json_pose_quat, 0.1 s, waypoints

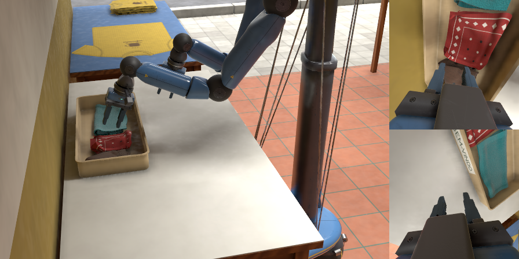R 489 8 145, 35 -4 -94, 93 -10 35, 40. L 673 236 130, 38 8 -92, -90 -19 -39, 40. Base. Camera 341 1777 909, 2 -88 -47, -100 -1 -2
{"right": {"position": [0.489, 0.008, 0.145], "rotation": [0.131, 0.732, 0.658, 0.118], "gripper": 0.040}, "left": {"position": [0.673, 0.236, 0.130], "rotation": [0.153, -0.761, 0.617, -0.126], "gripper": 0.040}, "base": [0.000, 0.000, 0.000]}

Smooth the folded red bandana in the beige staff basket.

{"right": {"position": [0.489, 0.006, 0.145], "rotation": [0.129, 0.733, 0.657, 0.120]}, "left": {"position": [0.688, 0.240, 0.101], "rotation": [0.157, -0.758, 0.620, -0.126], "gripper": 0.019}, "base": [0.001, 0.000, 0.000]}
